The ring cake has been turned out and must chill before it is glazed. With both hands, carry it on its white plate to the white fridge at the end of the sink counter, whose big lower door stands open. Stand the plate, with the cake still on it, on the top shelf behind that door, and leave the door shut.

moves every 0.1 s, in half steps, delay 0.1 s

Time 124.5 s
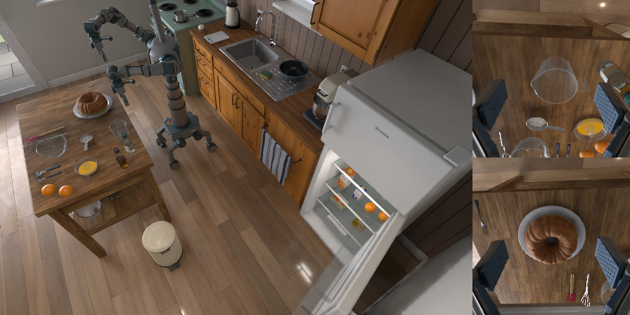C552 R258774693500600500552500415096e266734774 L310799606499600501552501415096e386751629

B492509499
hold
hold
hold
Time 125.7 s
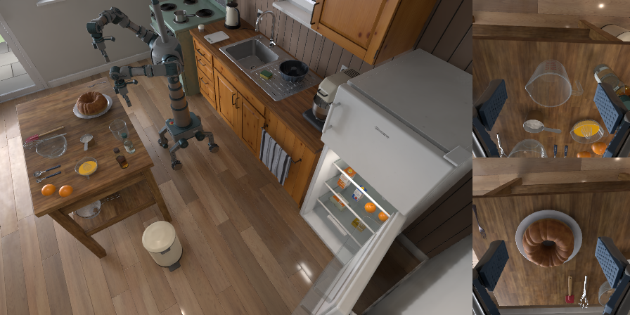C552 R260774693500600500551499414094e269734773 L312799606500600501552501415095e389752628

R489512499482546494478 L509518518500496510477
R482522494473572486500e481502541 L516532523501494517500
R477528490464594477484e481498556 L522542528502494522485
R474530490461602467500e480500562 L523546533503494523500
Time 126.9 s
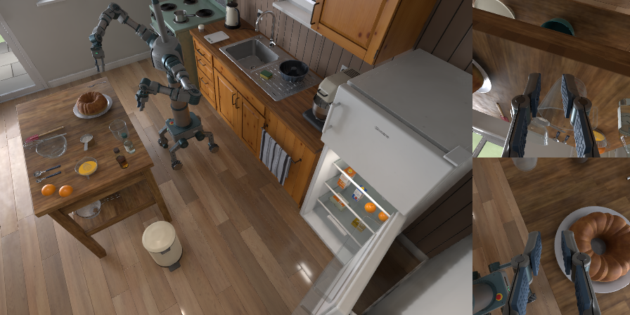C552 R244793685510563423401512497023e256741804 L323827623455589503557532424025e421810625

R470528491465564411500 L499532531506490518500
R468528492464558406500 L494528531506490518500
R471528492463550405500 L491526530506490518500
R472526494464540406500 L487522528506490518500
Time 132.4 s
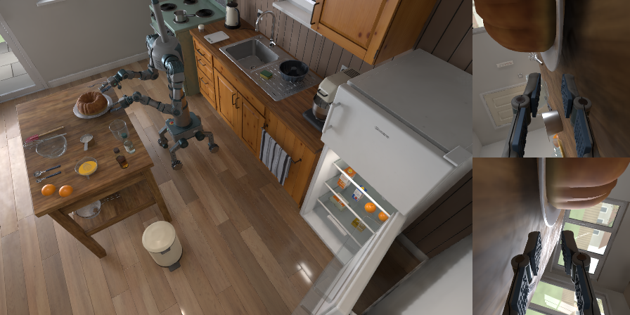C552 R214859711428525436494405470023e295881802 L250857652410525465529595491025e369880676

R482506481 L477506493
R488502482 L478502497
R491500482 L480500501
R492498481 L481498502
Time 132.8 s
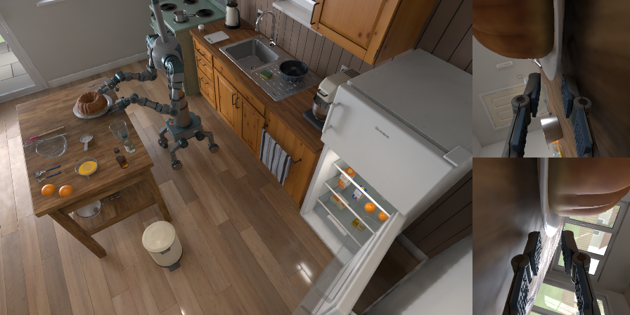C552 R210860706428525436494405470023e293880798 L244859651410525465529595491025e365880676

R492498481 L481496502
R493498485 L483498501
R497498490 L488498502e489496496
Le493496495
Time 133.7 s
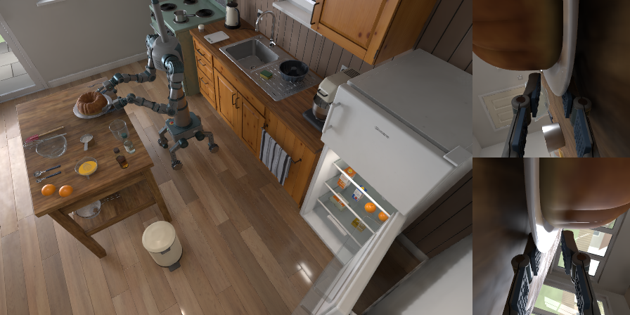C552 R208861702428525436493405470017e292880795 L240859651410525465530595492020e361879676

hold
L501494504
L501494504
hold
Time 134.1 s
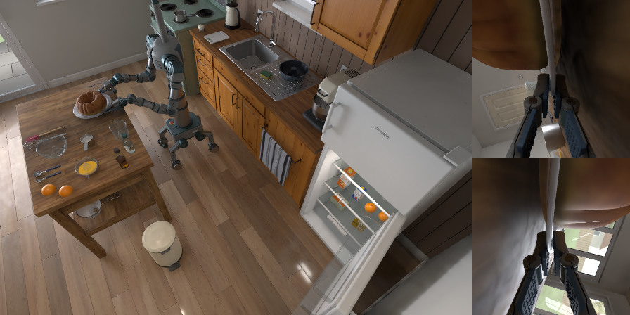C552 R208861702428524435494404471004e292880795 L239859651409524465528595491005e362879676

R504494499
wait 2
R504490499500500503500 L501490504500500500500
R506486501499500506500 L501486504497500502500
R506478501496500508500 L502478506497498505500
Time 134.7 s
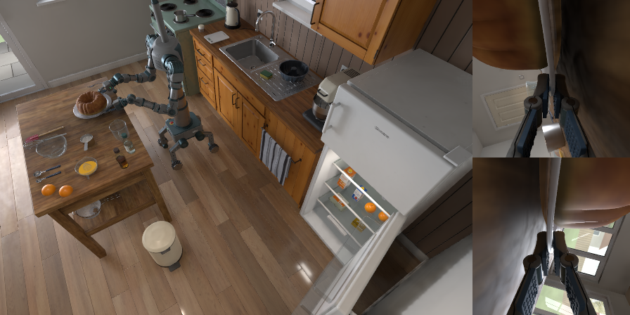C552 R208861702427524435494404471004e292880795 L239859651409523465527596491004e362879677

R507470502494500512500 L505470506493498508500
R511466507494500515500 L509466511489500512500
R514460514492500516500e506502513 L512462518488500514500
R521460529492500516500e510504528 L519462534490500513500
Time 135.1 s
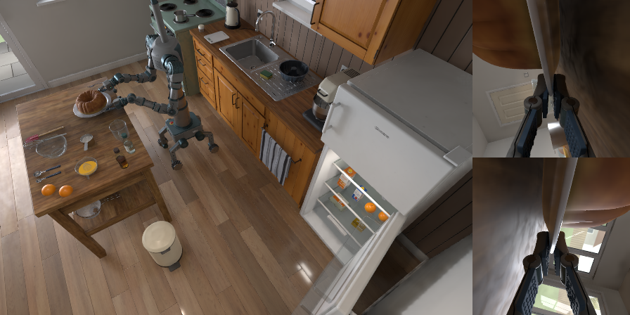C552 R208857703426518435499403474004e294880796 L240855652408517464523597488004e363880679

R528466544493500513500e517506540 L526466549492500512500
R536470561 L531472565
R540472573 L537474575e524512550
R544474578 L539474581
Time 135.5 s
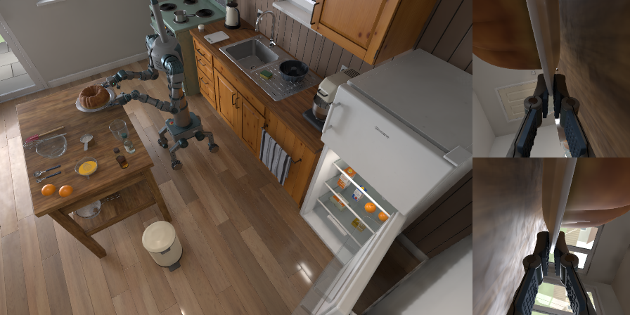C552 R215854716426514435502403476004e298881808 L247852664408514463520597487004e367883689

R542476576 L539476581494502505500
R539478569 L536478574
R534480559 L531480565
R526480543 L524482547e518502529
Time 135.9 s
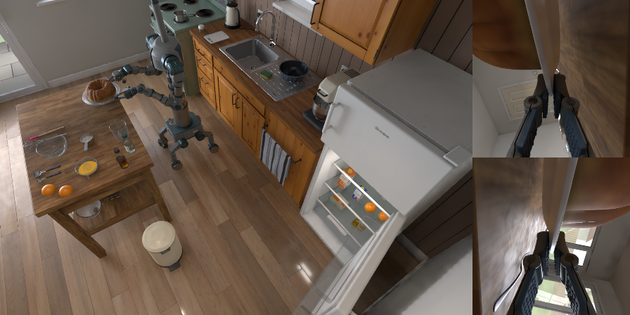C552 R222852731426514435502403477004e306880823 L254850680408514462520597486004e373884703

R519482524499500508500 L516484530e513500513
R512484508 L510486515e507500502
L505488506497502505500e502500496
Le501502494
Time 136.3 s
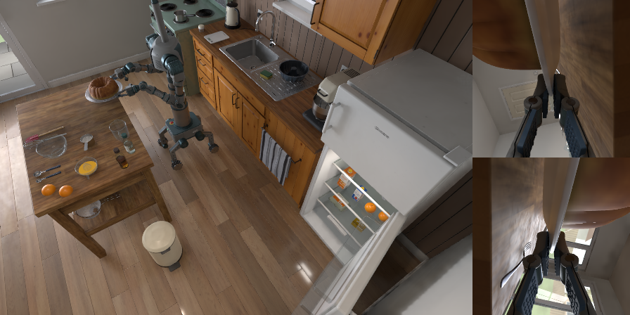C552 R224851735426514435502403476004e308879827 L256849684408514462520597486004e374884705

hold
B500501500
B499503497
B497508492
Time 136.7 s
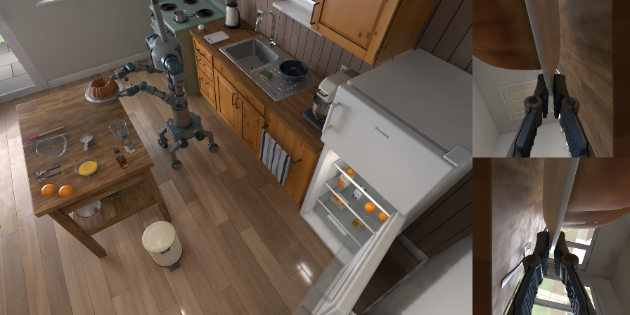C552 R224852735425514435502403476004e309879827 L256850684408514463520597486004e374884704

B494514485
L508486501 B492521479
B490527474
B488532468
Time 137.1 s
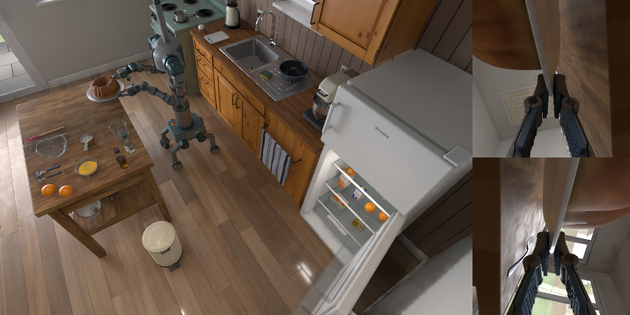C552 R231852738422514440501403476004e321879823 L259849685406514468519597485004e379884698

B487537463
B485542458
B483546452
B482550448
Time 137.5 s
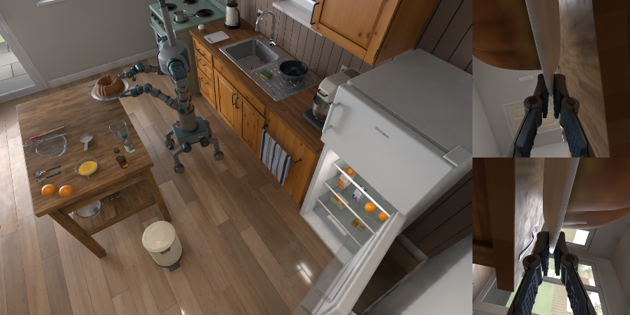C552 R244852741414514450498403476004e344879815 L266850685403514480517597483004e387884683

B481554445
B480559441
B479562438
B478564435
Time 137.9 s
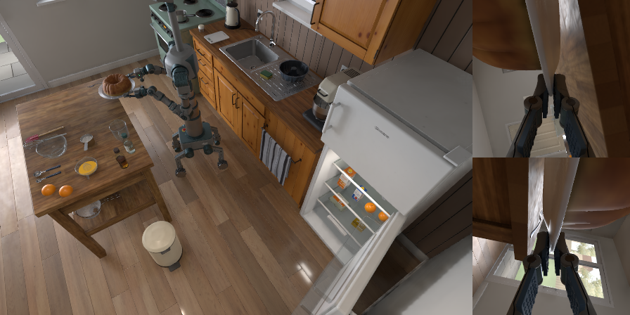C552 R264851744407514466494403477004e376879799 L275849684401514498514597480004e393884661

B478566433
B477568432
B477568432
B477568431
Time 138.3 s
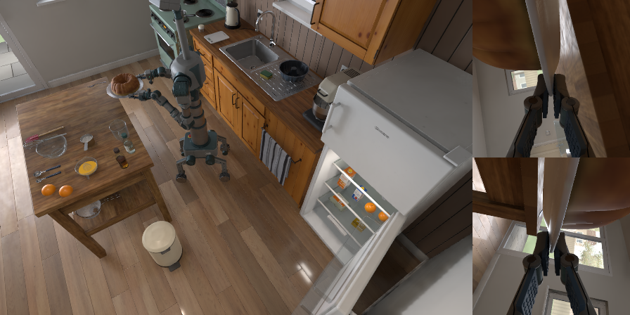C552 R287851742402514486489403479004e407879773 L286849681403513518509597477004e397884634

B477569430
B477569430
B478567432
B478565434
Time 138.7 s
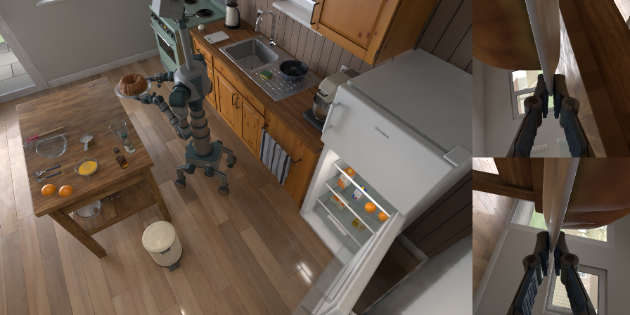C552 R310851735401514507485403481004e434879741 L296849677409513539504597476004e394884608

B479563437
B480561440
B480557443
B481553445
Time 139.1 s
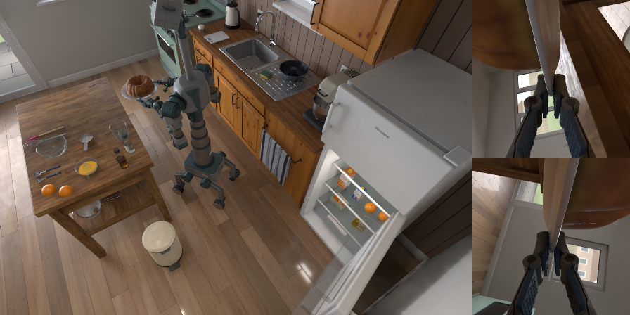C552 R328851726404514525482403485004e451879708 L303850670417513555500597476004e387884585

B483549450
B484545455
B486540460
B488534465
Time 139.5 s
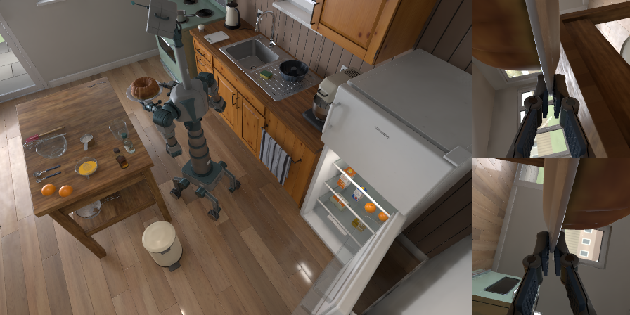C552 R340851716409514539480403487004e460879681 L308849665426513566496597476004e379884569

B489529470
B491523476
B493518482
B495512488
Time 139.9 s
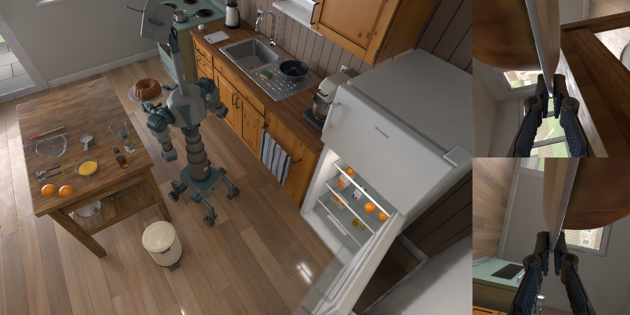C552 R346851710412514545479403489004e463879666 L310849661431513571494597477004e374884560

B498506494
B498501497
B494500494
R503484498505498506500 B487501488
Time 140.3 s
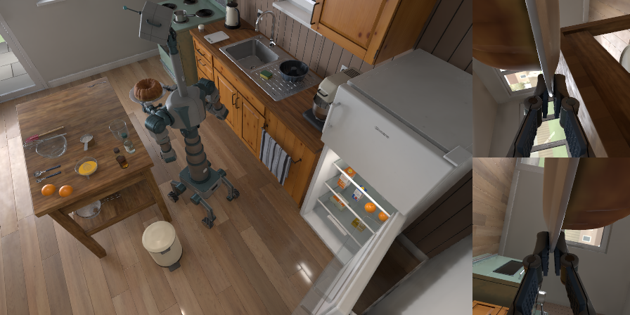C552 R348852710413514547478403489004e465879663 L311850662433514573494597476004e374884559

B481502482
B475502477
B468503471
B462504465
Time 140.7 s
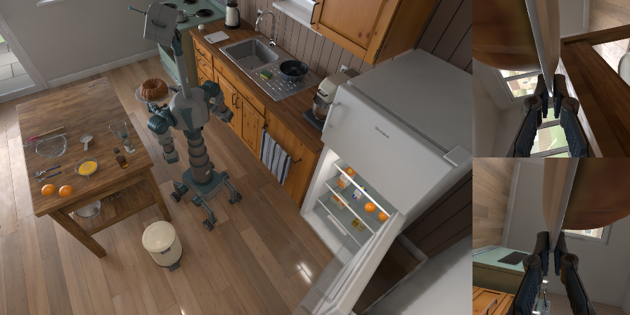C552 R365852707416514553478403491004e478879652 L325850661438514577492597477004e380884554

B458504460
B453504455
B448505451
R501484492 B444506447
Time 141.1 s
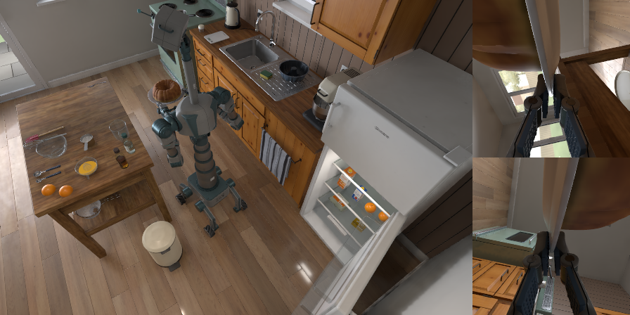C552 R395851698424514564477403494004e499879628 L349850658449513585489597478004e389884544

B440507443
B436508440
L502484493 B433508437
B431509435
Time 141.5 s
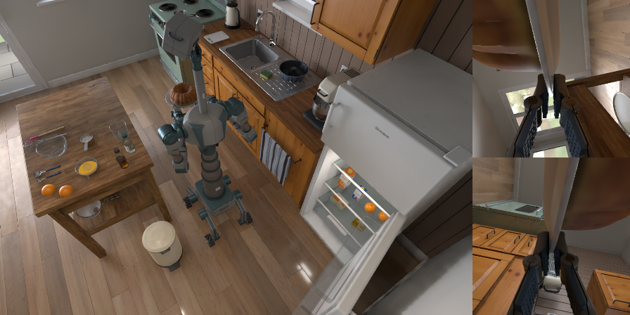C552 R434851679437514576477403498004e523879592 L382849648465513593485597480004e400884529

B430509433
B428509432
B428509432
B428509432
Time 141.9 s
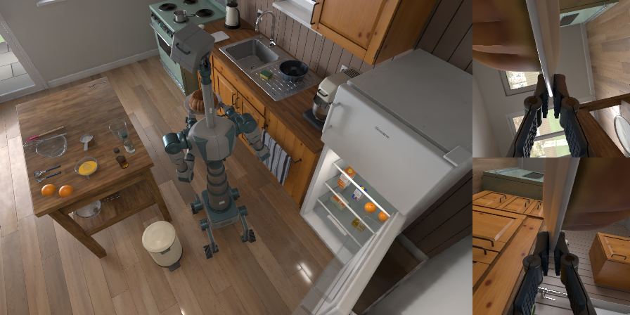C552 R472851649454514588477403503004e542879546 L415849630484513598481597484004e408884510

B428509432
B429509433
B432509436
B433508437
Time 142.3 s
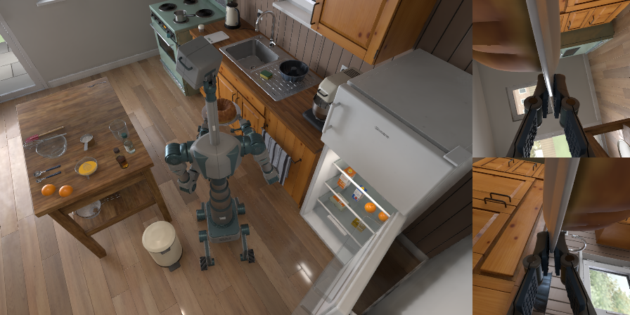C552 R504851613473514595478403507004e551879498 L444849606505513599478597488004e412884490

B437507440
B440507443
B444507447
B447506450
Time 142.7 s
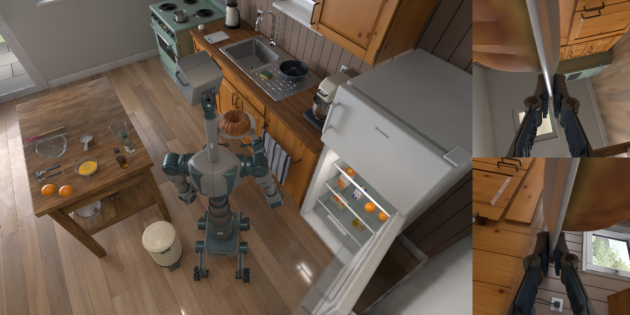C552 R524851577490513599480403511004e551879455 L464849581522513597477597492004e413884472

B452505455
B457504460
B463504465
B468503470
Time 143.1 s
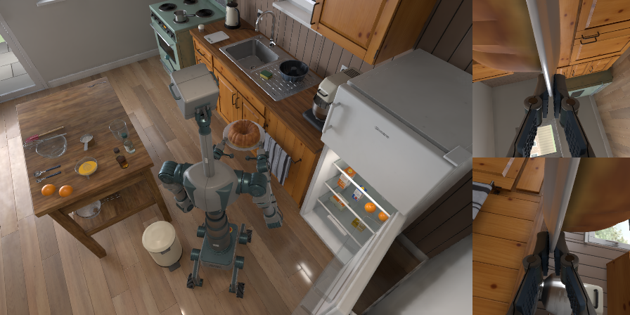C552 R535851549502513599481403514004e546879425 L475849560534513593476597495004e412884459

B474502475
B481501481
B487501487
B493501494
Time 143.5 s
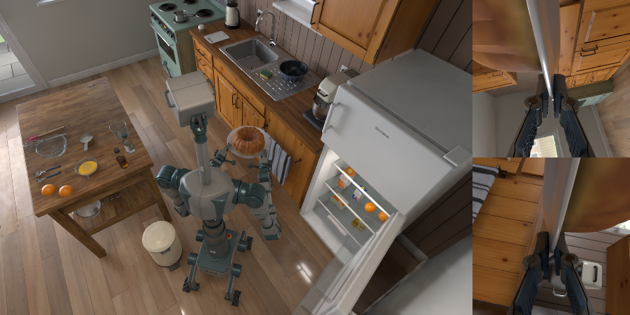C552 R539851536508513599482403515004e542879411 L480849550540513591476597497004e410884453

B497499496
L499490498 B498496490
B496491479
B494486467
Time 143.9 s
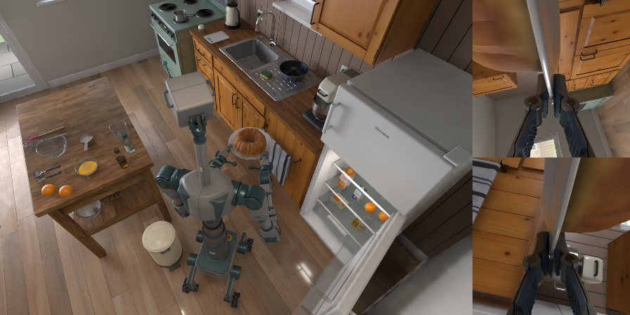C552 R543851532512514598482403516004e543879406 L485849548543513589476597497004e413884453

B492482456
B490478446
B487475438
B486473432
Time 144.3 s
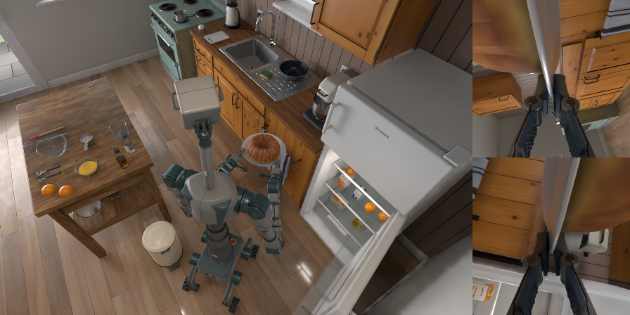C552 R566851510527514595485403518004e546879386 L511849535557513581476597501004e425884453

B485471427
B484470424
B483469422
B483470423
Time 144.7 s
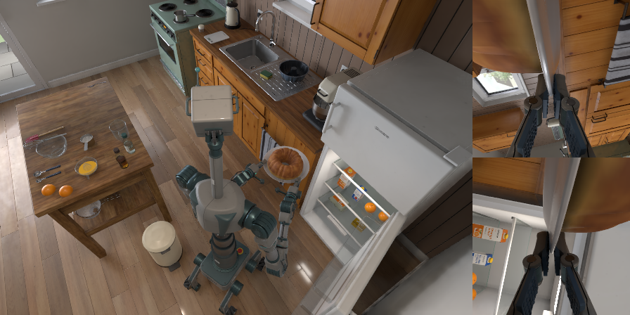C552 R592851472548513587490403521004e544879356 L545849509574513566476597507004e441884449

B484470424
B485472429
B486474435
B488476442
